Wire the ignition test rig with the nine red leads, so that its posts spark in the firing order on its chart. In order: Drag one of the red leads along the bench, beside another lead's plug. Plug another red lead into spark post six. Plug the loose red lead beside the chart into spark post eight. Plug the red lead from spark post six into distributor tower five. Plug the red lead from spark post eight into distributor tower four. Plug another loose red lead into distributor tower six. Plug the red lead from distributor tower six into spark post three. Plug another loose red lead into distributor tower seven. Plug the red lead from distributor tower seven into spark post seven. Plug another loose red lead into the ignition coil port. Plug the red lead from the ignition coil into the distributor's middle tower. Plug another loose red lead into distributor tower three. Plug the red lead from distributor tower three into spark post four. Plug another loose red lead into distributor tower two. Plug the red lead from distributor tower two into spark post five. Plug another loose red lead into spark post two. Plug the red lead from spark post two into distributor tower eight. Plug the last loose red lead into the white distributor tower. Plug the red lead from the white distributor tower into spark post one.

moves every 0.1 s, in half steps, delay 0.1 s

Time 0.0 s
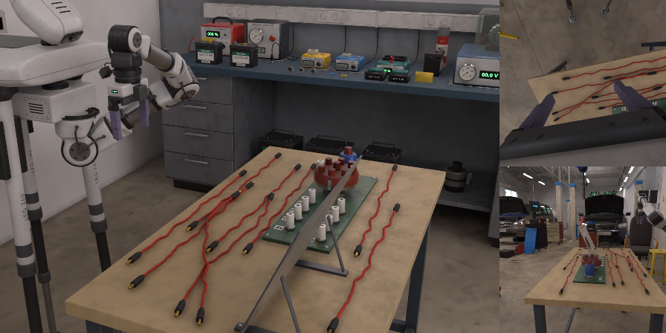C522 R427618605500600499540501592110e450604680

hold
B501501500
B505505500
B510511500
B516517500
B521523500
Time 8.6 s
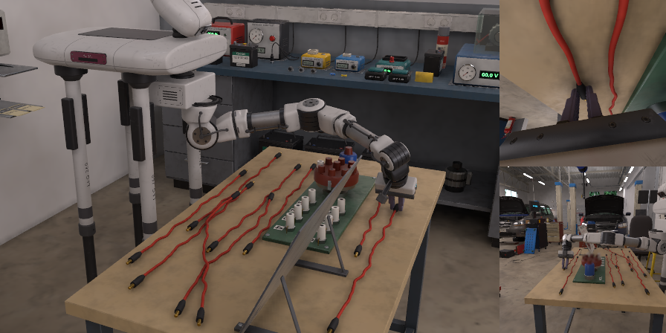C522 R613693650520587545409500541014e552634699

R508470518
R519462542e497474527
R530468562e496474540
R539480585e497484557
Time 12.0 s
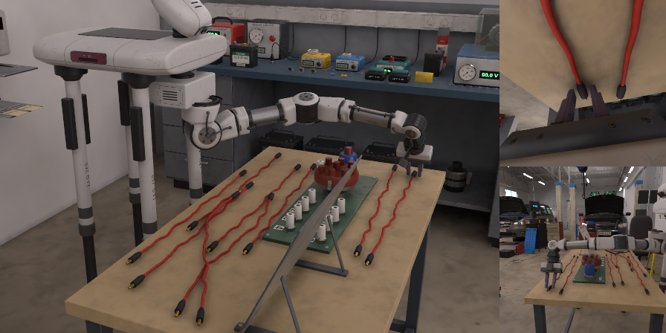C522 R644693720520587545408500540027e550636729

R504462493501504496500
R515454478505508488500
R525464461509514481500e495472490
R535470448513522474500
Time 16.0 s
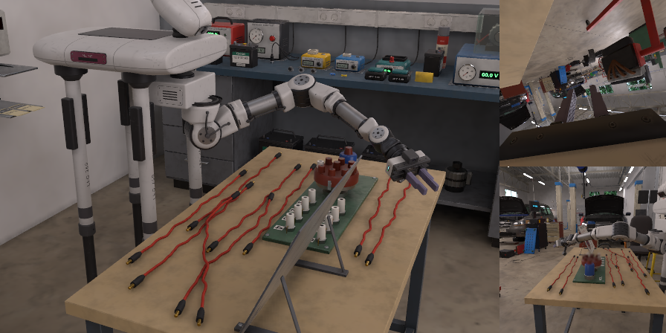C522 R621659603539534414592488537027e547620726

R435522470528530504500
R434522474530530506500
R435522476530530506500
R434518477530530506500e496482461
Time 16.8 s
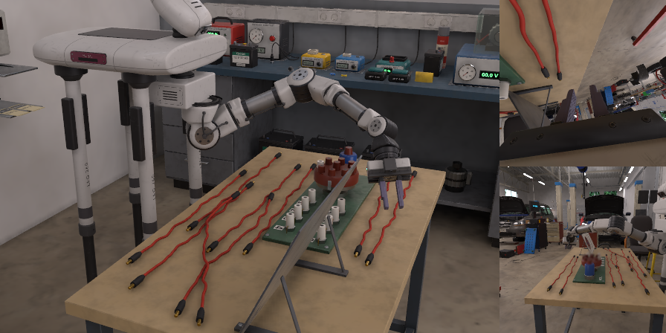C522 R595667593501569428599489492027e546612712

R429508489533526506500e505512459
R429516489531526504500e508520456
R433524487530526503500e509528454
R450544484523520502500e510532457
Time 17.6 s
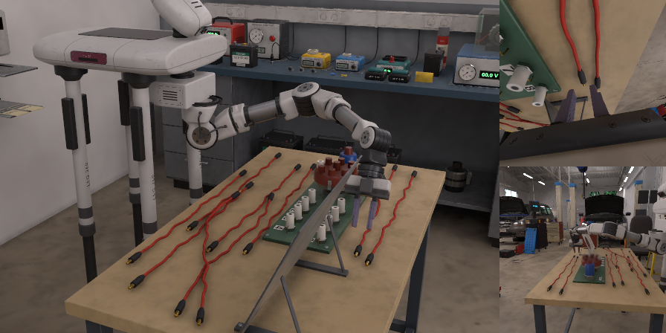C522 R575679588482587454594501465027e548620697

hold
hold
hold
R498514496
R497528489499502499500
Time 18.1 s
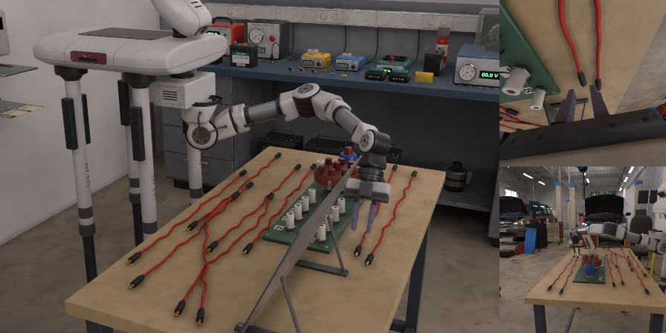C522 R575680587482587454594501465027e549621697

R494542483
R492544482497502500500
R494540483
R494532486
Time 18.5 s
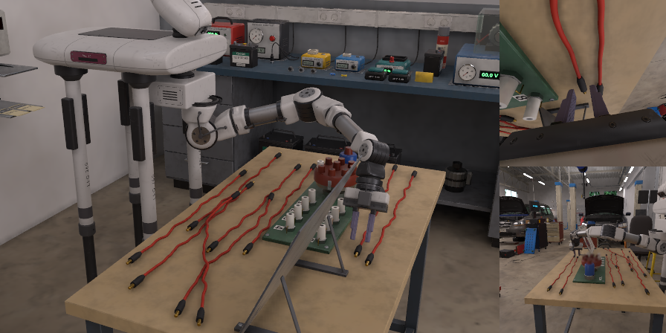C522 R574687584482587453593500464027e549625695

R497522489
R497516492
R500508494
hold
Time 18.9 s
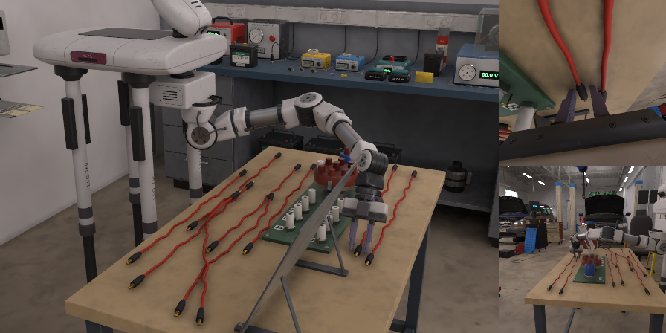C522 R573693582482586453593500464027e550628693

hold
R499502499500500500473
hold
hold
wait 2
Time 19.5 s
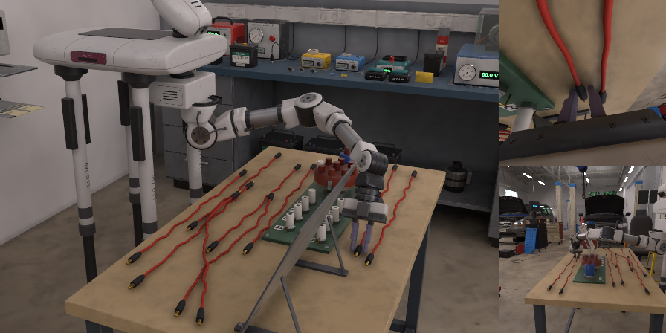C522 R573693582482586453593500464014e550628692

hold
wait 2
R499484499501506499500
R497468503503514497500
R495454512504524496500
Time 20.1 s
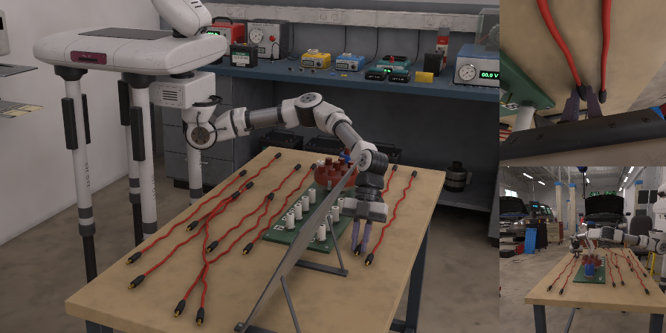C522 R573691582481587454592499462014e550628692

R491456524505530494500
R487462535507536495500
R485466540508538494500
R485470543508540494500
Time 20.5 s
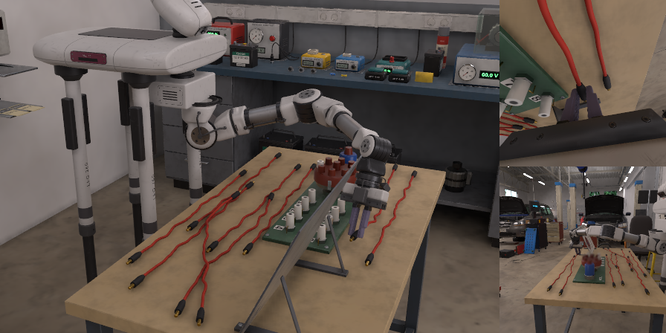C522 R570683587476589462582498443014e549625692

R485470543510540493500
R485474543511540491500
R485474543512538487500
R486476544512534481500
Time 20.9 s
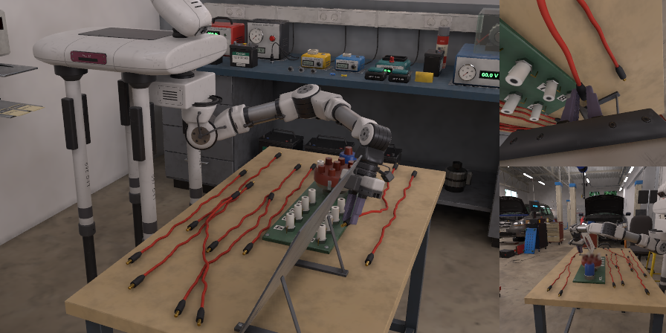C522 R567677596473593475563498423014e548621693

R486478544513532477500e496482516
R489482542514528472500e502498518
R489486536514526470500e505506518
R491488533514520467500e504504517
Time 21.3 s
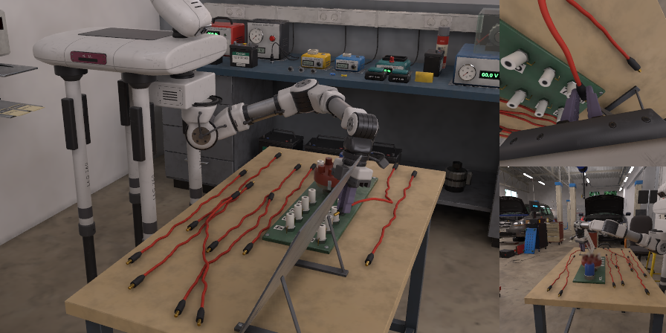C522 R565673604485598488545496411014e547617697

R491488530513518465500e502502515
R494488530514516464500e499496516
R494488530514518464500e499494513
R491486530514518464500e495484514
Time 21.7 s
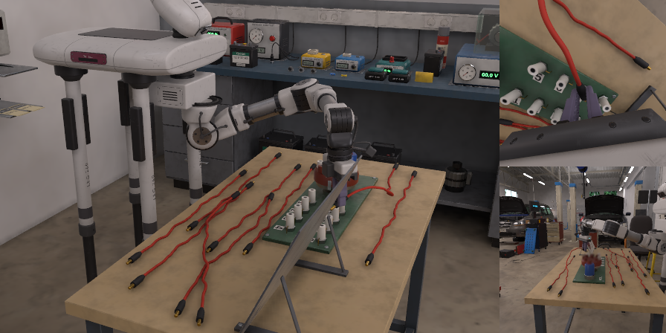C522 R563671610508600498532495406014e548618700

R493488529511518464500e496488513
R494486527511518464500e498492514
R494490524510518463500e496488516
R494490521508520464500e495488517
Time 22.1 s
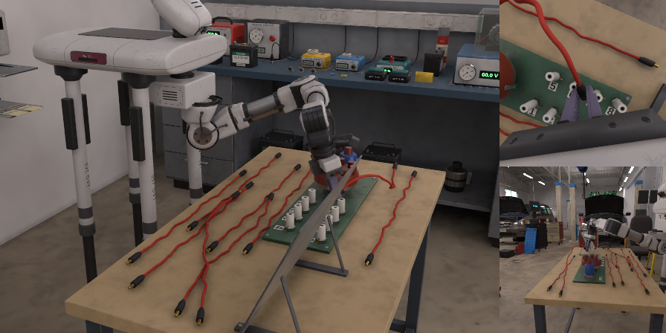C522 R562668616533594503519497402014e547616704

R495492520506522464500e501502520
R498492517503524467500e502506524
R499496513500526467500
R499496510499528469500e498498531
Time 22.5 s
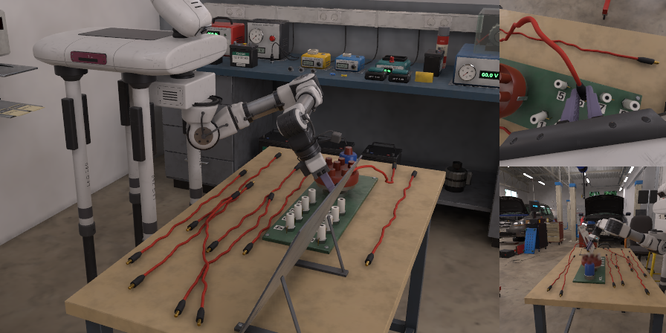C522 R561666619555584499503497400014e547615707

R499498507497528470500e507522534
R502500504496528472500
R503500503495530471500
R503498500496530469500e502510540
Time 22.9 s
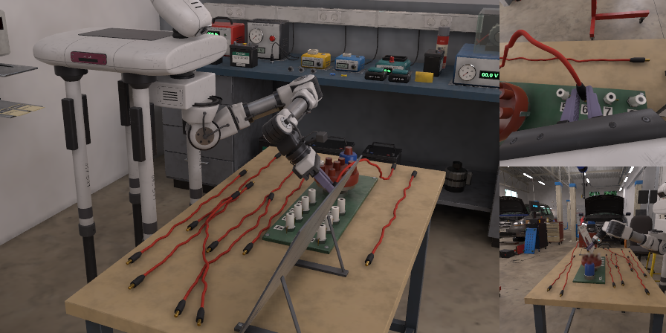C522 R561666621569571486483496401014e547617714

R503498500496528472500e509536535
R504502498496524475500
R504502498498520479500
R504500498498514485500
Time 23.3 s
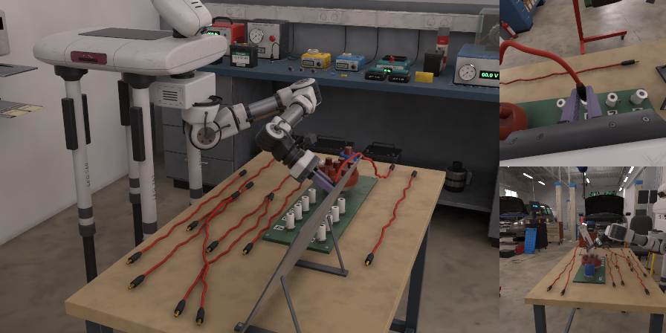C522 R562666621578556470465499406014e548622721

R501500499498510490500
R501500499
R500500500
hold
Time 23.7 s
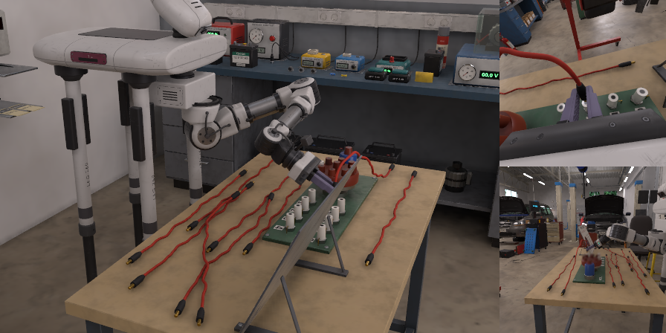C522 R562666620579551465459500409014e547622724

hold
hold
hold
hold
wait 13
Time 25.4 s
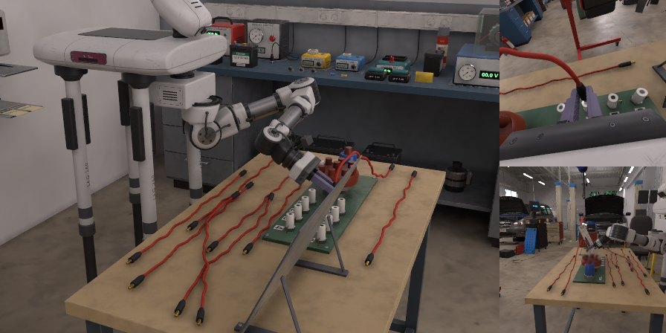C522 R562666620579551465459500409014e547622724

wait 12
R504510501499500499500
R507520501497500497500
R507526501497500497500
R504524501497500497500
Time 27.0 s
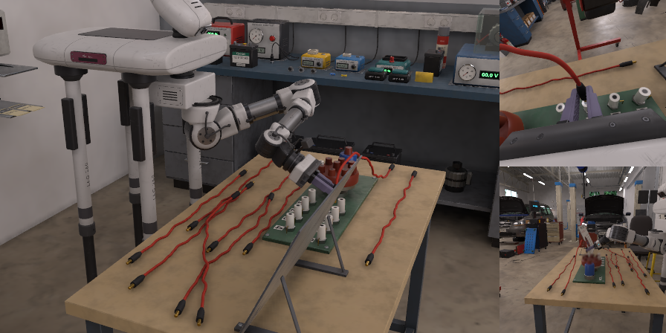C522 R563668621579549465460499409014e548623724

R503518500
R501516501
R500516500
R500518500
